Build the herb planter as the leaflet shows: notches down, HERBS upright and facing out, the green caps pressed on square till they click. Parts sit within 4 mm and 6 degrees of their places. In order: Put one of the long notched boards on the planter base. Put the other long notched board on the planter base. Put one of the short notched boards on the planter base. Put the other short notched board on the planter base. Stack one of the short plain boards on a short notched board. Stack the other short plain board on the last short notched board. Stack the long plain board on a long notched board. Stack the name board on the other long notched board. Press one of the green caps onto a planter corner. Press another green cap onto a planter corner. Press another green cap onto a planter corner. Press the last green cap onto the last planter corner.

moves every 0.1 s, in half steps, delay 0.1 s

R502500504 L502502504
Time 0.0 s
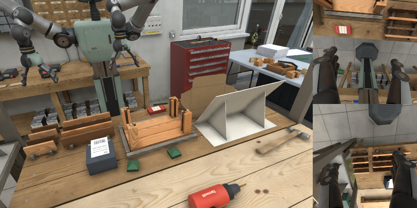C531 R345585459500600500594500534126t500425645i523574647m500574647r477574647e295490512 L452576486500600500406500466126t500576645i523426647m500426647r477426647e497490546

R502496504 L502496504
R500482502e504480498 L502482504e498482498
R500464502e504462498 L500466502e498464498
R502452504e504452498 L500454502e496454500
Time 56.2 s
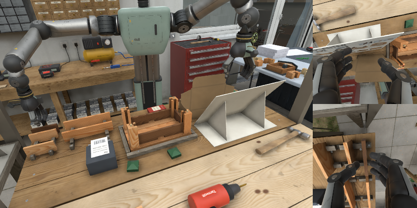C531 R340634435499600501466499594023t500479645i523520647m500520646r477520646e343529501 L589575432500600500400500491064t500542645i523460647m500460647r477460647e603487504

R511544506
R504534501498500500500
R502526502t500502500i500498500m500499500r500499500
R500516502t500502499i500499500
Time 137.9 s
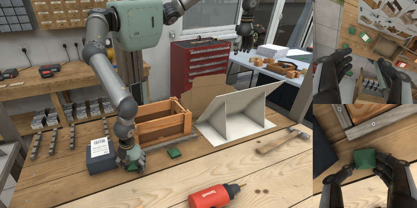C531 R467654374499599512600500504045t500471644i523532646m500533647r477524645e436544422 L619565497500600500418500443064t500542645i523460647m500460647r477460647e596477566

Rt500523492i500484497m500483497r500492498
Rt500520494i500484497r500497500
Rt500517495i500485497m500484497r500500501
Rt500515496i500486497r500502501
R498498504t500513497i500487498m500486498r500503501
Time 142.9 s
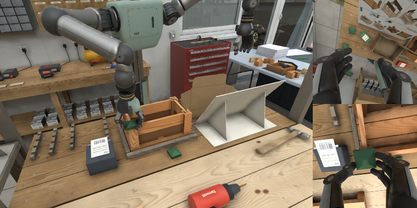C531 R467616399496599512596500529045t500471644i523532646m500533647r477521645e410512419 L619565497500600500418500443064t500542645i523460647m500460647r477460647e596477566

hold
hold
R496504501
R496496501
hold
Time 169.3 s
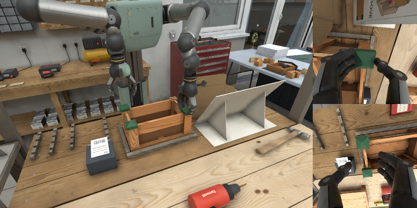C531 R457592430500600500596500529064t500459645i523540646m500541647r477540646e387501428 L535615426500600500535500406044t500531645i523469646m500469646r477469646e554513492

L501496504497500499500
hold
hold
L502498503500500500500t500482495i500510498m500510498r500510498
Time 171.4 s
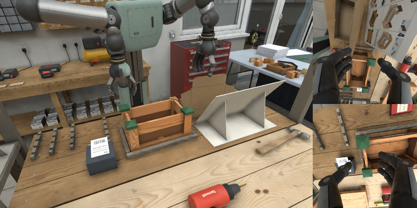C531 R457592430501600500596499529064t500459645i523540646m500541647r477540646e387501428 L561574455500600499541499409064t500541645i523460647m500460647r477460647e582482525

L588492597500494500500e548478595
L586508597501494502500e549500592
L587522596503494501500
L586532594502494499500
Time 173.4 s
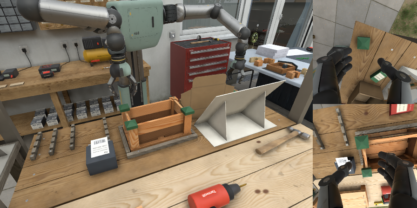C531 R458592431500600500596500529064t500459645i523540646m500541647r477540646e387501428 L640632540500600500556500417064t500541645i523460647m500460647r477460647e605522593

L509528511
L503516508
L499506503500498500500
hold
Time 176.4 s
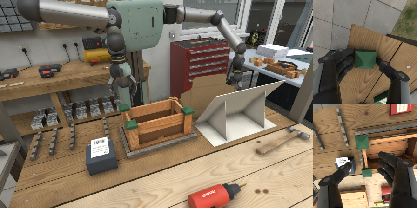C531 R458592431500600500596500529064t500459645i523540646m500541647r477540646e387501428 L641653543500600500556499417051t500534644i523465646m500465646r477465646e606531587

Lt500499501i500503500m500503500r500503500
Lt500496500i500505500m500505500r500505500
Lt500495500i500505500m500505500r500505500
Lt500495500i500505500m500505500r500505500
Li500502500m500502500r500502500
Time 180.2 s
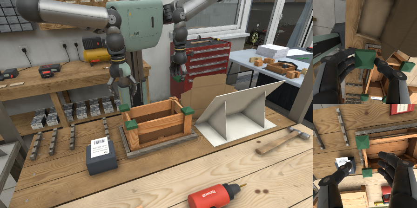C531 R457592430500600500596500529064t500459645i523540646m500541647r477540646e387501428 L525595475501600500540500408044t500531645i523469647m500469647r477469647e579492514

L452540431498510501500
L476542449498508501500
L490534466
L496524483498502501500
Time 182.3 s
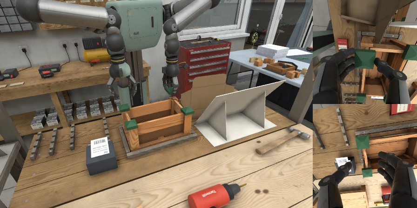C531 R457592430501600500596500529064t500459645i523540646m500541647r477540646e387501428 L518605462500600500534500406044t500531645i523469647m500469647r477469647e570500503

L516528506499502498500
L515536504
L508536504
L503528505
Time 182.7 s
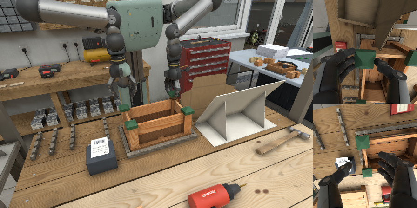C531 R457592430500600500596500529064t500459645i523540646m500541647r477540646e387501428 L521612462501600499534499406044t500531645i523469647m500469647r477469647e571504503

L501522504
L499518503
L501516502498500501500
L501514502
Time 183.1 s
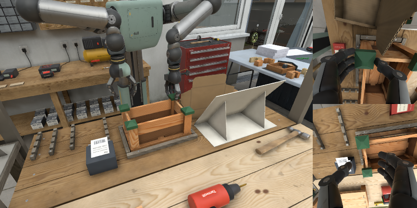C531 R457592430501600500596499529064t500459645i523540646m500541647r477540646e387501428 L521615463501600499534499406044t500531645i523469646m500469646r477469646e571506502

hold
hold
L499504503
L501496504
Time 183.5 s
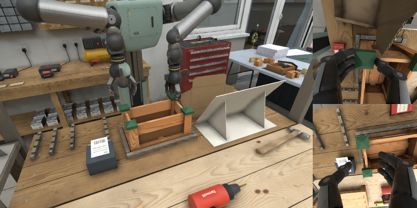C531 R457592430501600500596500529064t500459645i523540646m500541647r477540646e387501428 L521615462500600499534499406044t500531645i523469646m500469646r477469646e571506503

hold
hold
L499496503
hold
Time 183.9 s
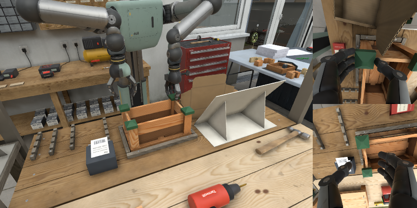C531 R457592430500600500596500529064t500459645i523540646m500541647r477540646e387501428 L521615463500600499534499406044t500531645i523469646m500469646r477469646e571506503

L499498503t500482495i500510498m500510498r500510498
L499498503500500500500t500494499i500503500m500503500r500503500
L499500503t500501500i500499500m500499500r500499500
hold
Lt500501500i500499500m500499500r500499500
Lr500499500
L501500502t500501500i500499500m500499500r500499500
L502492503t500506500i500495500m500495500r500495500
L501478504t500509500i500493500m500493500r500493500
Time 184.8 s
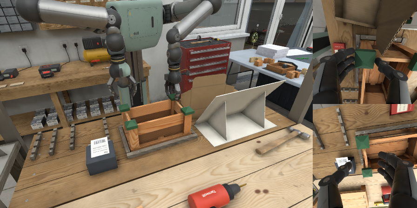C531 R457592430501600500596500529064t500459645i523540646m500541647r477540646e387501428 L521614462500600499534499406050t500534645i523467647m500467647r477467647e571505503

L497458502t500507500e497464507
L494440502
L494432509
L498430518
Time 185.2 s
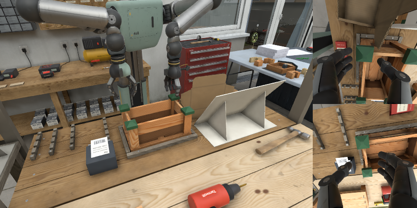C531 R457592430500600500596500529064t500459645i523540646m500541647r477540646e387501428 L520604462500600499534499406063t500541645i523461647m500461647r477460647e571497505

L512432536
L523434549503500501500
L526444550
L522456541
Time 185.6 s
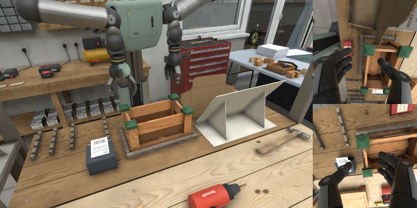C531 R457592430501600500596500529064t500459645i523540646m500541647r477540646e387501428 L523589470500600499534499406063t500541645i523460647m500460647r477460647e577488514

L515470531
L509480521
L503490512
L503496508
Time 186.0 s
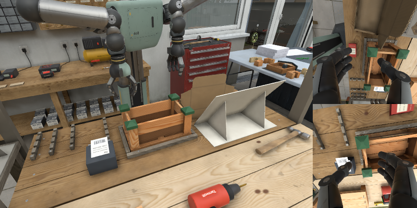C531 R457592430500600500596500529064t500459645i523540646m500541647r477540646e387501428 L526583475500600500534500406063t500541645i523460647m500460647r477460647e580485519

hold
hold
hold
hold
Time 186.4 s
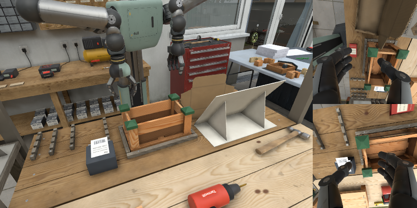C531 R457592430500600500596500529064t500459645i523540646m500541647r477540646e387501428 L526582476500600500534500406063t500541645i523460647m500460647r477460647e580485519

hold
hold
hold
hold
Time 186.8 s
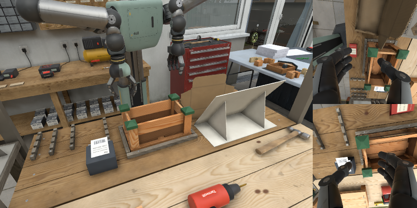C531 R457592430500600500596500529064t500459645i523540646m500541647r477540646e387501428 L526582476500600500534500406063t500541645i523460647m500460647r477460647e580485519

hold
hold
hold
hold
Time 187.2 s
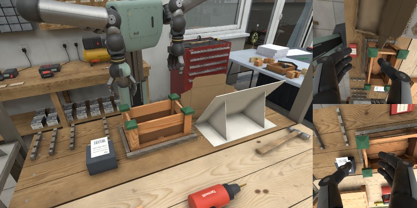C531 R457592430500600500596500529064t500459645i523540646m500541647r477540646e387501428 L526582476500600500534500406063t500541645i523460647m500460647r477460647e580485519

done
